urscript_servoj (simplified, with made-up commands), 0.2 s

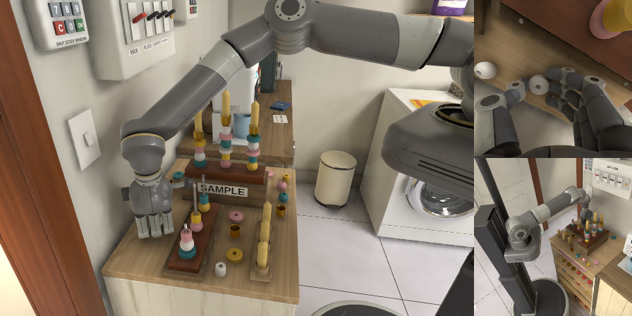R joints -27 77 39 68 -77 62 -91, 541 483 14, 12 -6 -99, -90 42 -14, 35, tips 0 -57 177, 30 -3 167, 0 1 170, -30 -4 167. Torso joints 891. Base. Camera -44 728 564, 65 -59 -48, -66 -75 2
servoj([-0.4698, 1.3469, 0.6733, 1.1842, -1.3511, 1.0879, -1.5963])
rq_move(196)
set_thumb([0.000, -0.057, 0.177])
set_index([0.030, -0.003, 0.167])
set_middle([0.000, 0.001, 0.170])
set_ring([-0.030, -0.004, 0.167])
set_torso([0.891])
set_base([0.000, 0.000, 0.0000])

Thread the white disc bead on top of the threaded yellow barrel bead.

servoj([-0.4667, 1.3516, 0.6774, 1.1804, -1.3460, 1.0887, -1.6044])
rq_move(221)
set_thumb([0.000, -0.052, 0.176])
set_index([0.030, -0.004, 0.167])
set_middle([0.000, -0.001, 0.169])
set_ring([-0.030, -0.003, 0.167])
